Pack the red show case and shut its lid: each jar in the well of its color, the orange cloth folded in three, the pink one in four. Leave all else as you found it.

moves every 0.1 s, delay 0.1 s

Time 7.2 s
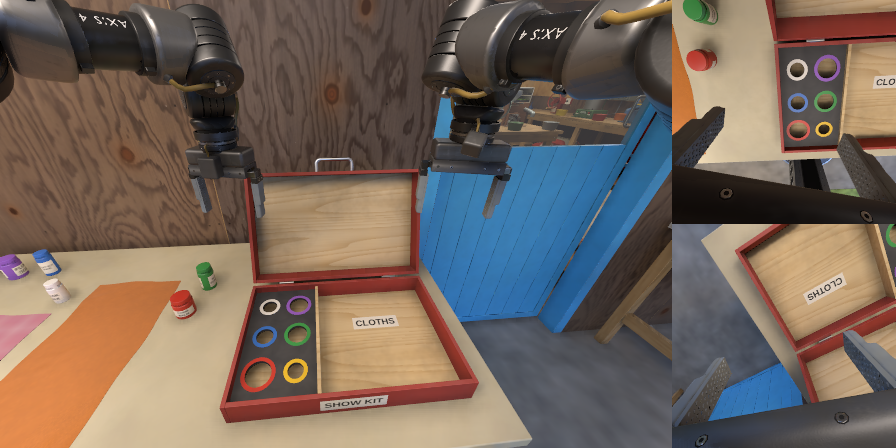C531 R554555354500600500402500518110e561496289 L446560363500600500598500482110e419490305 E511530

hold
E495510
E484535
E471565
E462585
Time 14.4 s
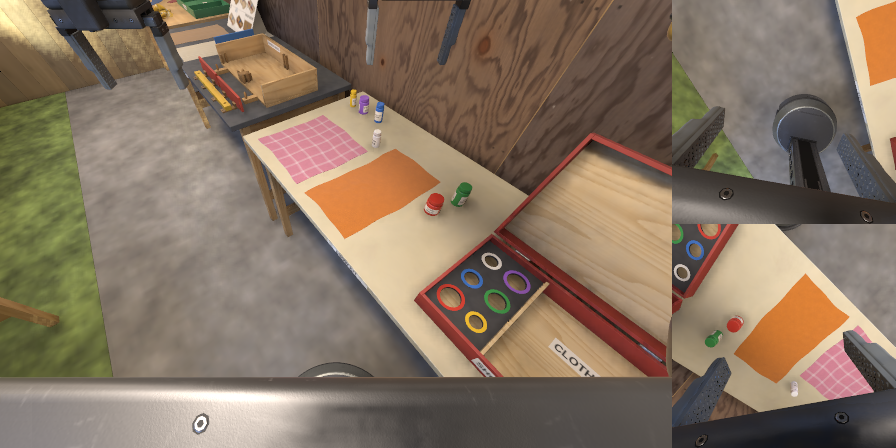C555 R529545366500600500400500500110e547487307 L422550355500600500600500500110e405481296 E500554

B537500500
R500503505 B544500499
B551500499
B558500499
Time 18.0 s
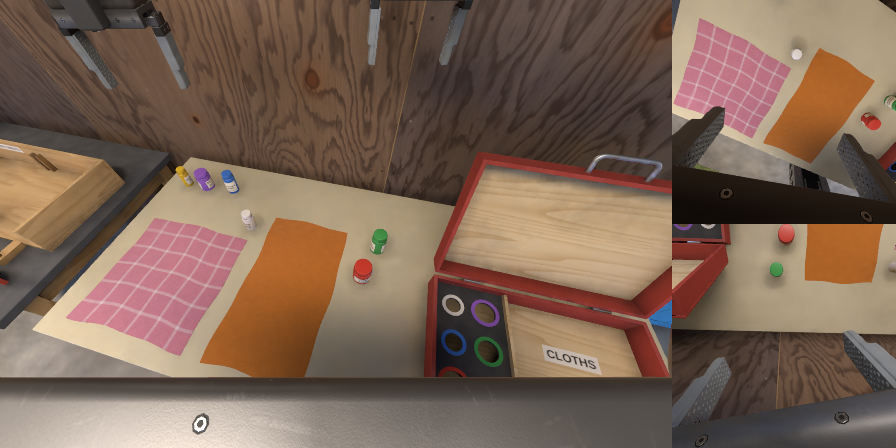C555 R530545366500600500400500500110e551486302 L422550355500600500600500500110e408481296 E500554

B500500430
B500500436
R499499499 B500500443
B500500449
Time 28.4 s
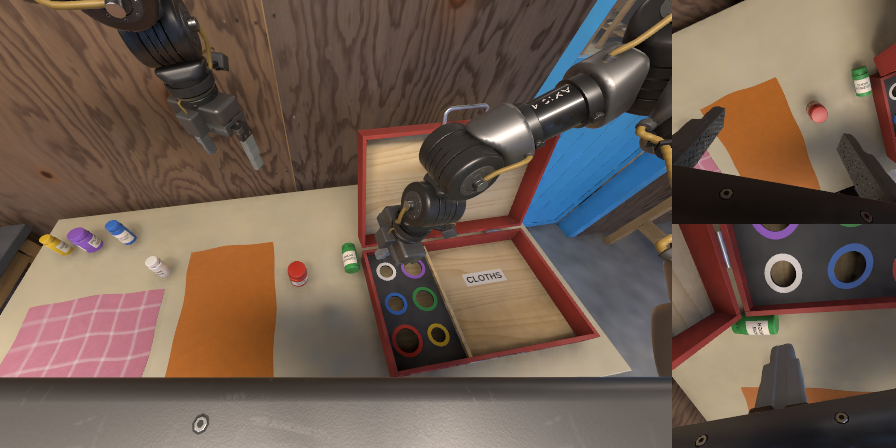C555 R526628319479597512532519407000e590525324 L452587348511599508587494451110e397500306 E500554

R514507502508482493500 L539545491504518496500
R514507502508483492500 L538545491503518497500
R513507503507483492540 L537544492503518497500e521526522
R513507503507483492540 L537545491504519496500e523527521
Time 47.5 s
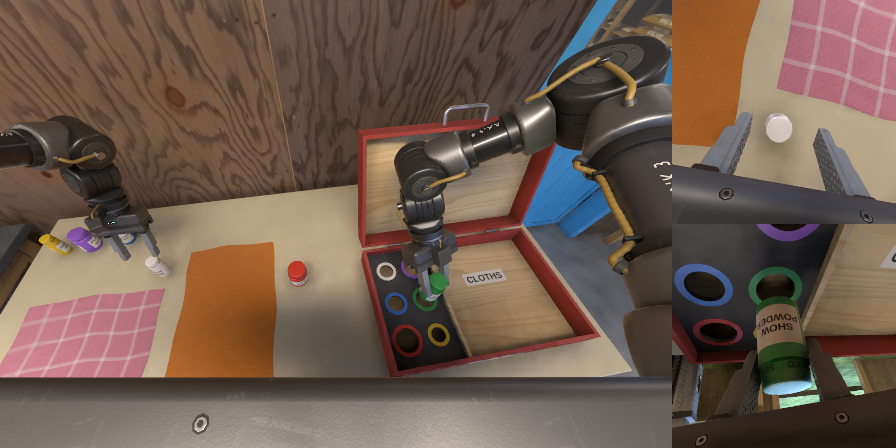C555 R558640302529581449587500550043e583542328 L375643326506593463401500484061e366545300 E500554

R500513500500500500500
hold
R500502500
hold
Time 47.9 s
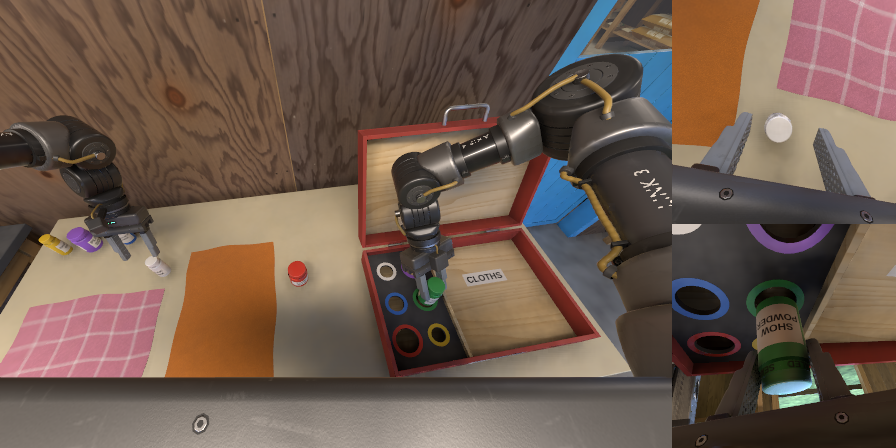C555 R558644303529581449587500550043e582545329 L375643326506593463401500484061e366545300 E500554

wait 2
R500501500
R500503500
R500506500
R500508500
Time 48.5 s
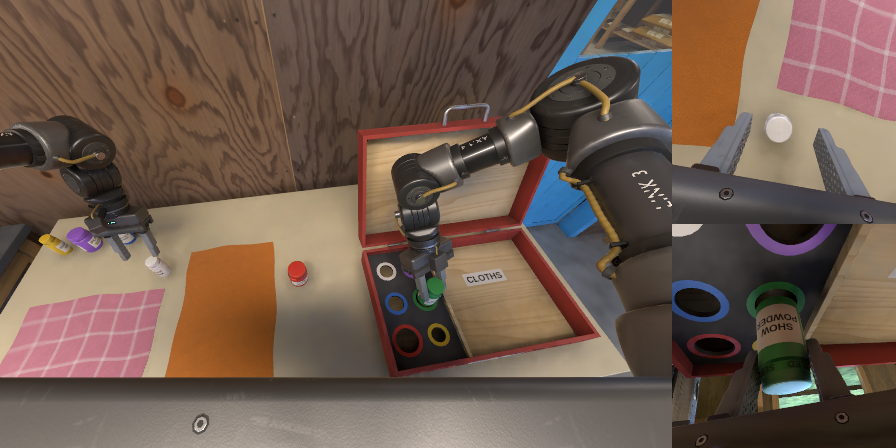C555 R558645303529581449587500550043e582546329 L375643326506593463401500484061e366545300 E500554

R500511500
R500513500
R500514500
R500514500
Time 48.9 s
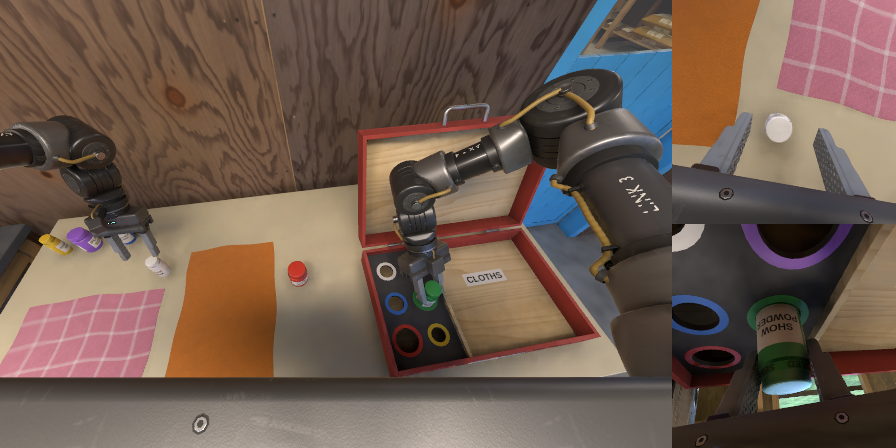C555 R558650302529581449587500550043e581551329 L375643326506593463401500484061e366545300 E500554

R500511500
R500506499
R500502500
hold
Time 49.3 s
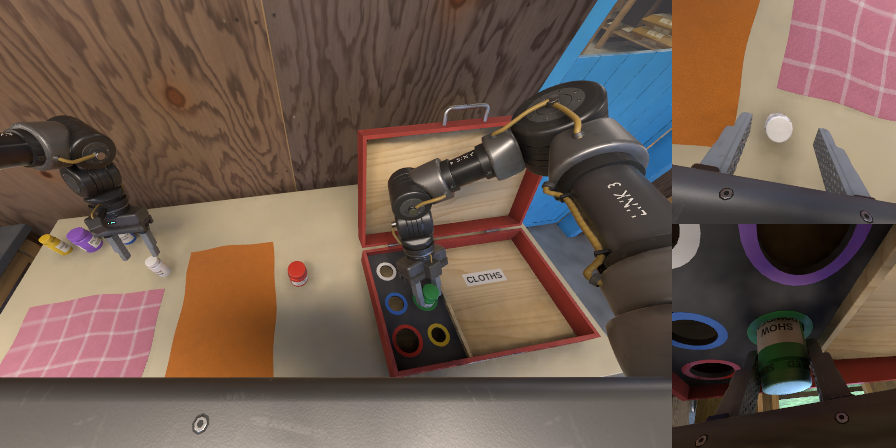C555 R558654302529581449587500550043e580553329 L375643326506593463401500484061e366545300 E500554

R500500500
hold
hold
R500500500500500500514
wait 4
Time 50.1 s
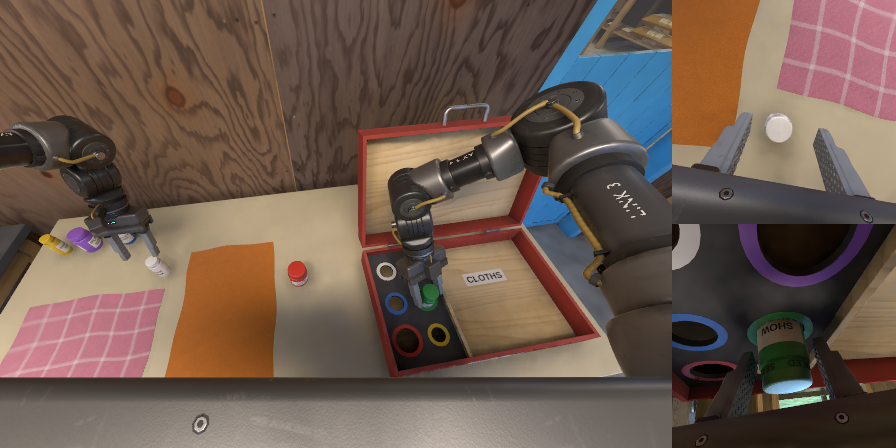C555 R558654302529581449587500550057e580553329 L375643326506593463401500484061e366545300 E500554

hold
R500498500 L500501500
R500495500 L501505500
R500486500 L501513500
R500473499 L501522500
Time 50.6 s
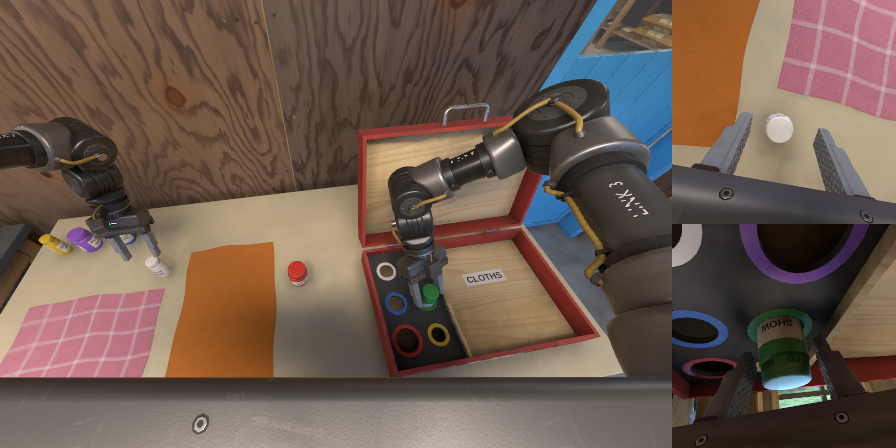C555 R558651303529581449587500550057e581551329 L375645326506593463401500484061e366547300 E500554

R501465499 L501527500
R501463500e506470497 L501527500
R500470500e502475497 L501521501
R500481500e501484498 L500513500
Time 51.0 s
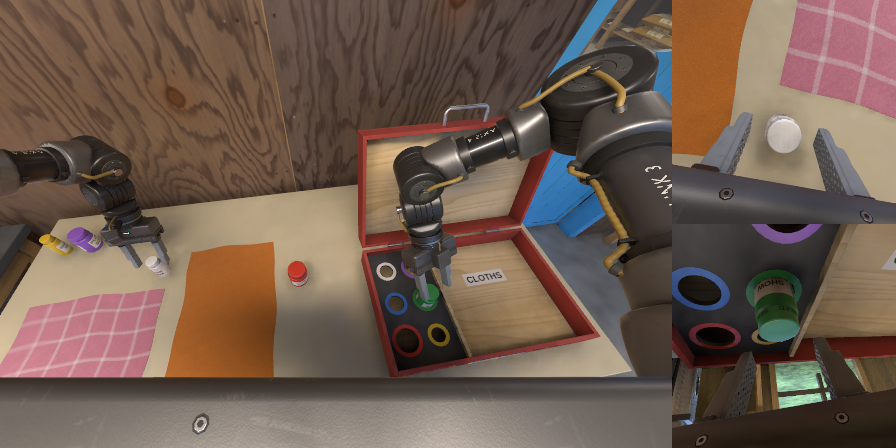C555 R558637303529581450587500550057e584540328 L375656326506593463401500484061e369554303 E500554

R500493499
L500501500
hold
hold
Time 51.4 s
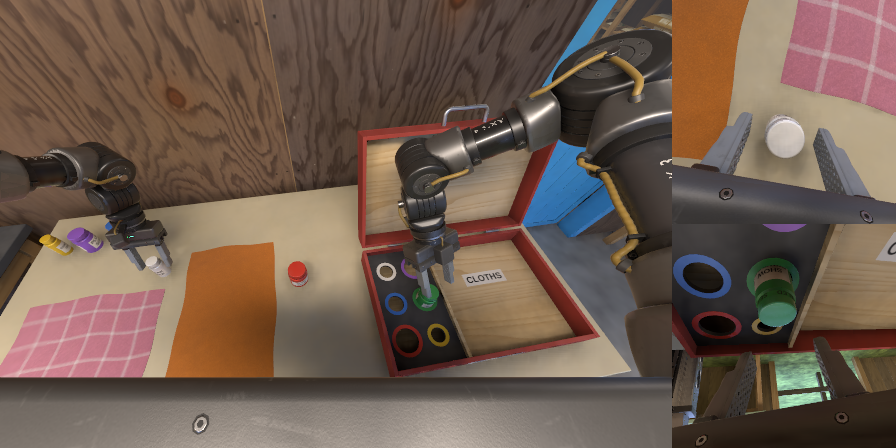C555 R558636302529581449587500550057e584539328 L375657326506593463401500484061e369555303 E500554

L500500500500500500460
L500500500500500500460
L500499500500500500460
L500499500500500500460
L500500500500500500465
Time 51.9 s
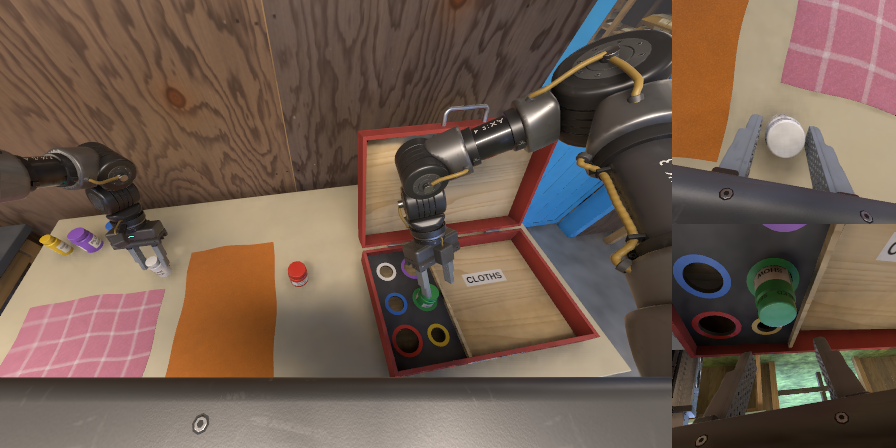C555 R558636302529581449587500550057e584539328 L375657326506593463401500484034e369555303 E500554

L500500499
R500499500
L500499500
R504500502502500501500 L500494500
R511502506505500503500 L500485500
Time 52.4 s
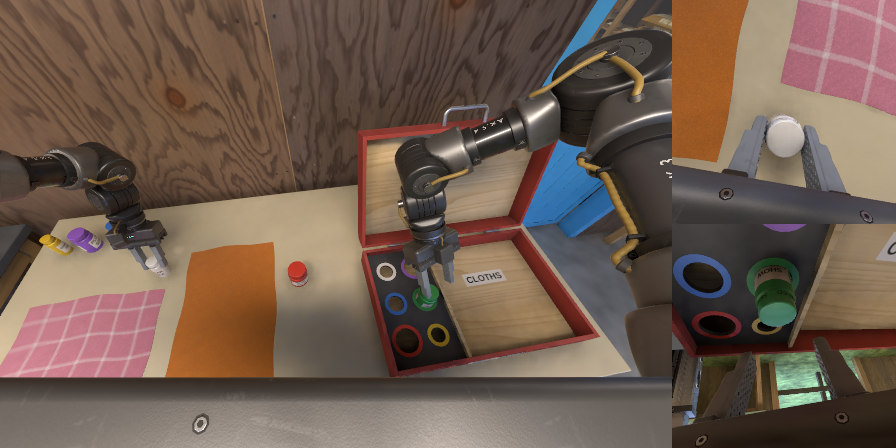C555 R558636302529581449587500550057e585539327 L375657326506593463401500484034e369554303 E500554

R521503511509500505500 L501472500
R531504516514500508500 L501458500
R537504520517500510500 L504451499500499500500
R539505521517500510500 L508452499499498500500e497470494
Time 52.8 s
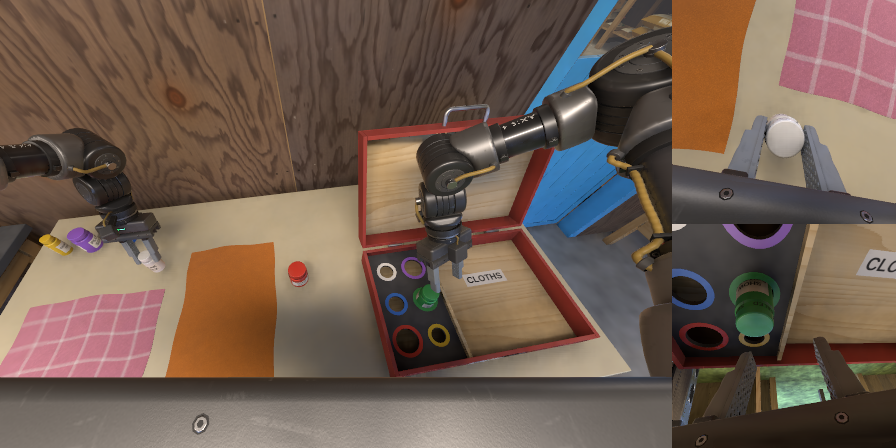C555 R568637308522590462587500550057e602535321 L375644326506593464401500484034e366545299 E500554

R539504522518500510500 L516460499499496500500e500470496
R539504522518500510500e565507459 L527470499499493500500e501476496
R536503521517500509500e559511457 L540481498500489500500e502487499
R532504518515500508500e551516457 L551491498500486500500e505491503
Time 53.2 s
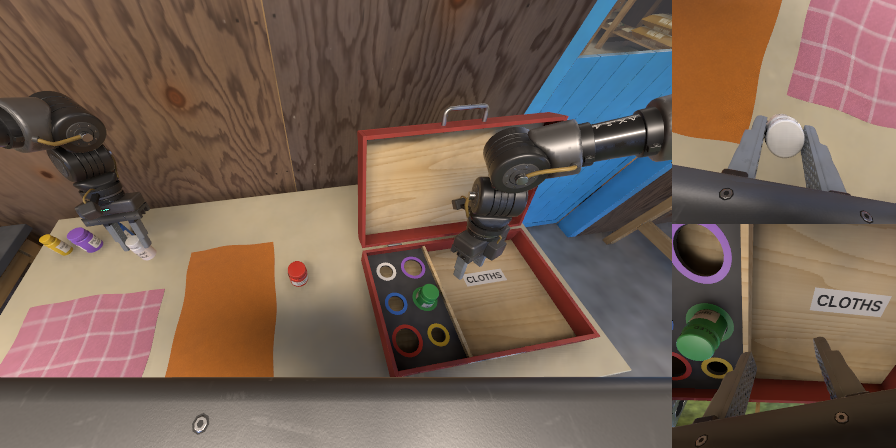C555 R583639317508599486587500550057e627537306 L383629326509593464403500476034e366535298 E500554

R524502514511500506500e537515465 L557497498500484500500e505498505
R515501509507500504500 L560500498500483499500e505503506
R507500505 L560500499500483499500e506507508
L560501499500483499500e508507510
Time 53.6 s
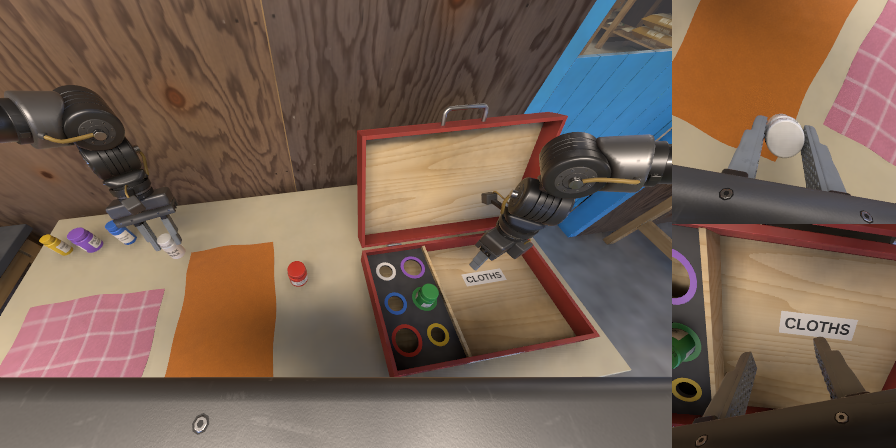C555 R592639322500600500587500550057e638541295 L407628325516593467411499455034e368536301 E500554

R500500500501500500500 L561501499500483499500e512510513
L562501499500482499500e513514514
R500500499500500500500 L561500499500483499500
L561500498500483499500
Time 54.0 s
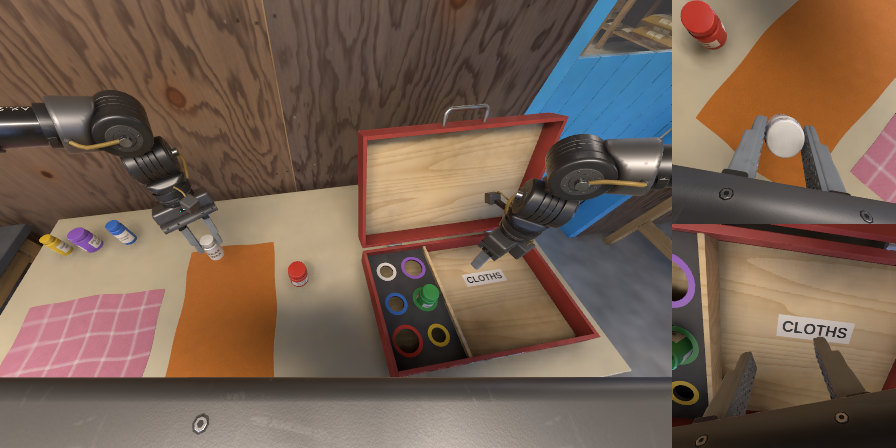C555 R592640322500600501587500550057e638541295 L432628325524593472424500435034e374540307 E500554

L561500499500483499500
L561500499500482499500
L561500499500482499500e531509520
L561499499500483500500e536506522
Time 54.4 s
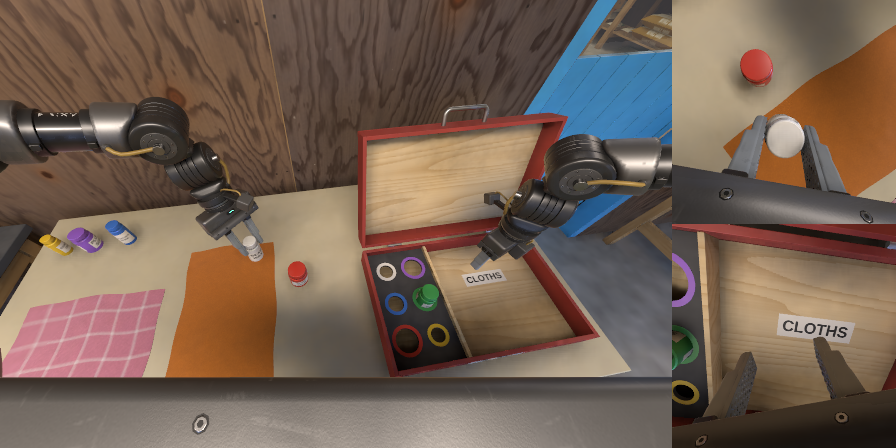C555 R592640322500600500587500550057e638541295 L457628324531593478442500418034e385544315 E500554

L560499499500483500500e538505522
L560499499500483499500
L559501499500483499500
R500500500 L559500499500483500500
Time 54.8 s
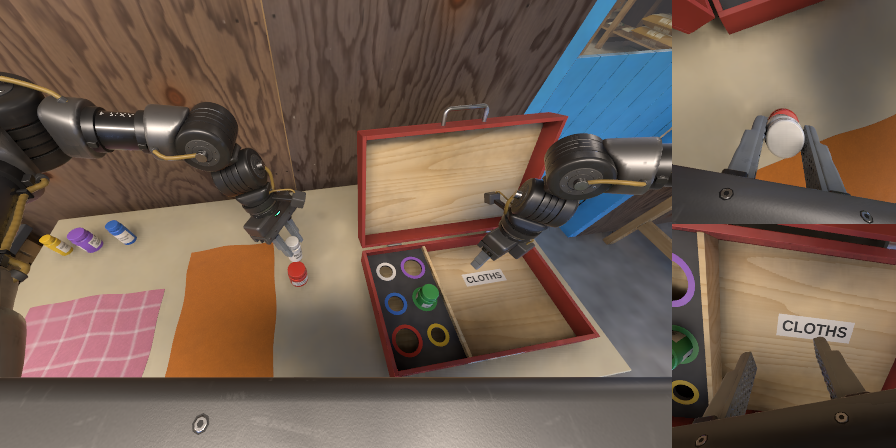C555 R592640322500600500587500550057e638541295 L481628324535593486463500407034e401547324 E500554

L560499499500483500500
L561499499501482500500e556502513
L559500499501483500500e556501510
L559499499500483500500e558502507
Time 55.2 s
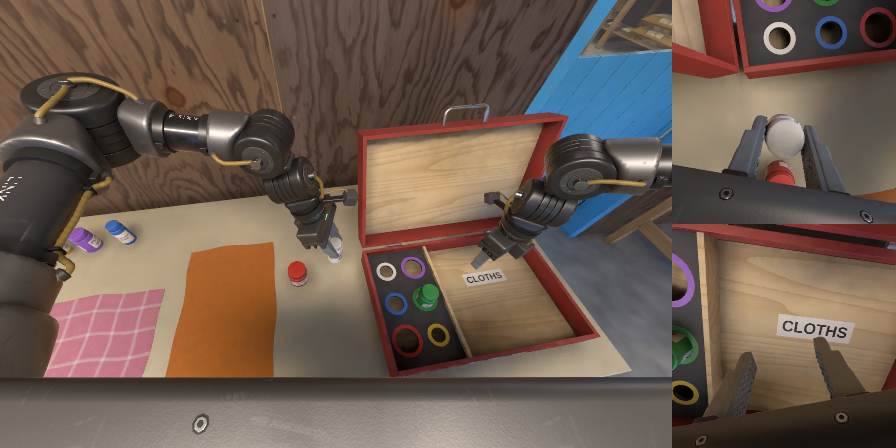C555 R592639322500600500587500550057e638541295 L506628324537593495487500401034e424549329 E500554

L556501499500484499500e556505503
L552504499501485499500e554504499
L542510499501487500500
L530518499500491500500
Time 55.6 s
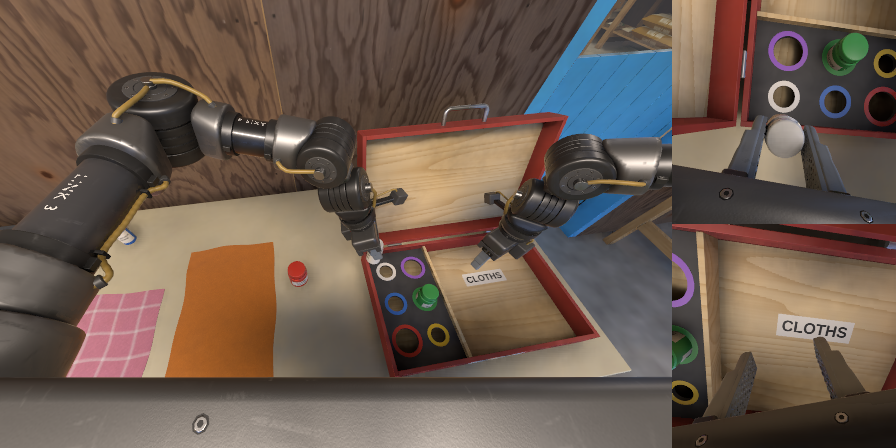C555 R592639322500600500587500550057e638541295 L529629323537593504509500400034e447551329 E500554

L517525500500495500500
L506529501
L500527500
L499519500
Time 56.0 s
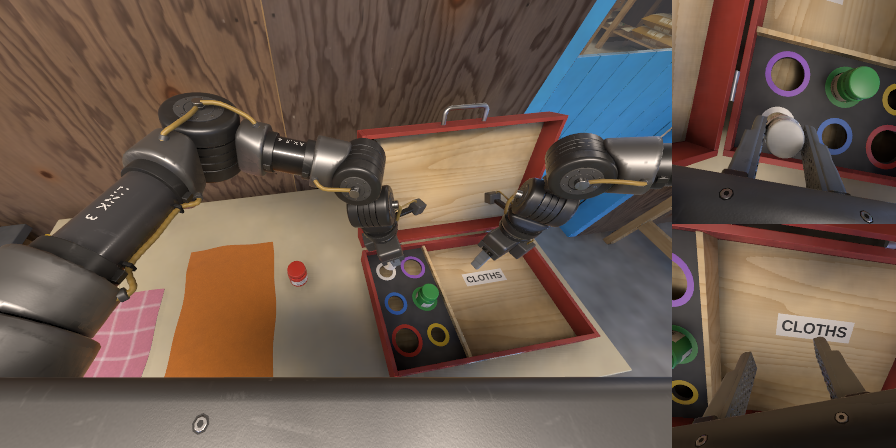C555 R592639322500600500587500550057e638541295 L536639323536593506516500401034e452559328 E500554

L499510500
L500504500
hold
hold
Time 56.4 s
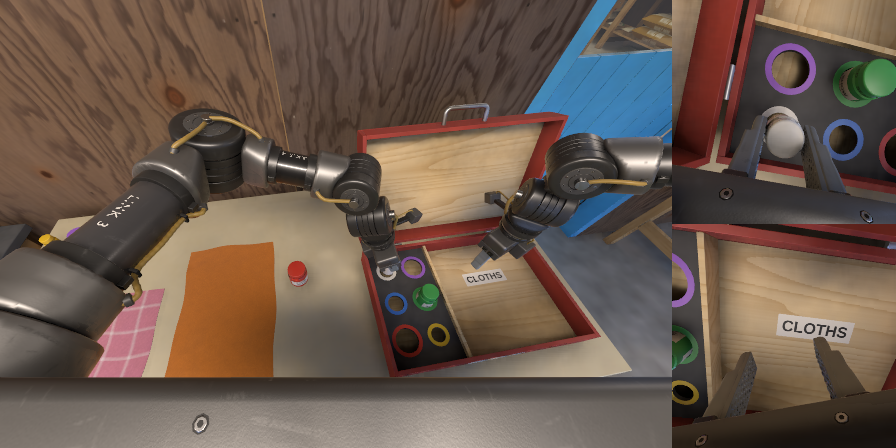C555 R592639322500600500587500550057e638541295 L536643323537593506516500401034e452561328 E500554

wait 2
L499500500
L499501500
L499503500
L500505501
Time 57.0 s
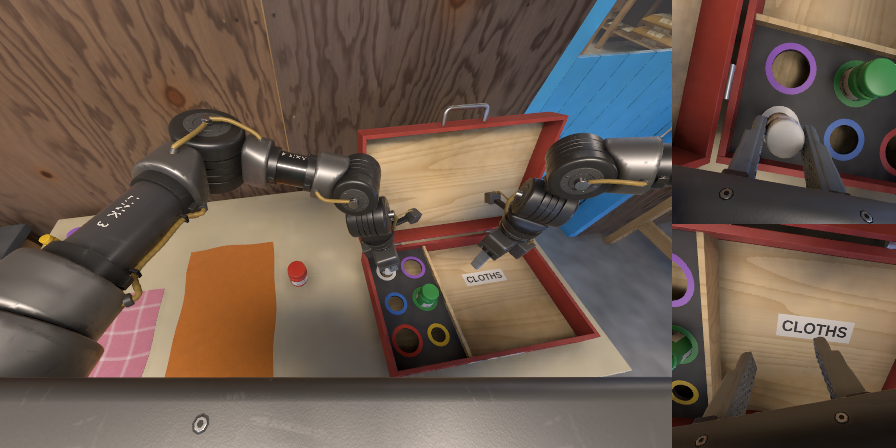C555 R592639322500600500587500550057e638541295 L535644323537593506516500401034e452562327 E500554

L500508501
L500511500
L499514499
L500515500
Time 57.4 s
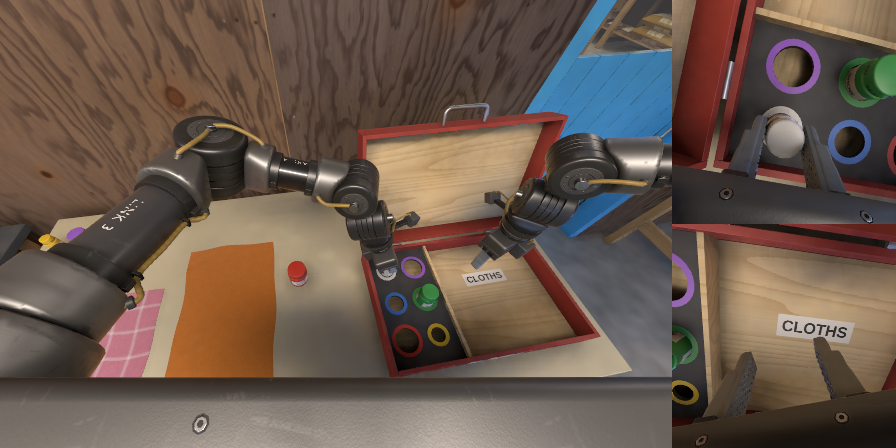C555 R592639322500600500587500550057e638541295 L535648323537593506516500401034e452565327 E500554

L500514500
L500514500
L500510500e500504499
L500506500
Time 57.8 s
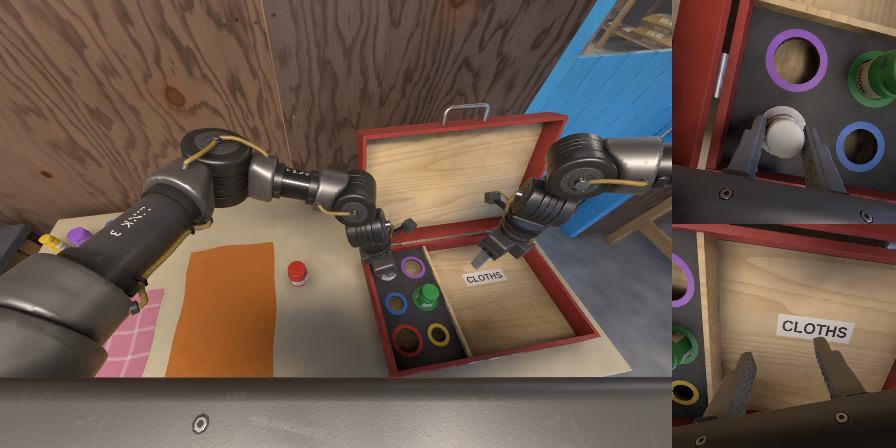C555 R592639322500600500587500550057e638541295 L535654324537593506516500401034e452569326 E500554

L499502499
L499501499
hold
hold
L500500500500499500514
